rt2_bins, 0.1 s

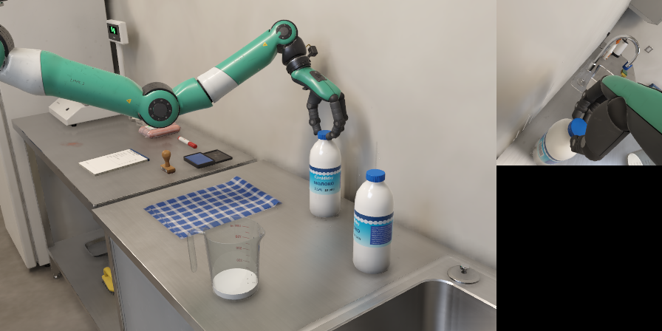R 795 -357 1148, 0 -1 -100, 11 -99 1, 30, tips 20 32 152, 34 82 154, 9 83 154. Camera -92 -1353 1587, 50 78 -37, 83 -56 -5

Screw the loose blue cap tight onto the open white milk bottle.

0 128 128 130 128 127 128 223 128 128 128 128 128 128 128 128 128
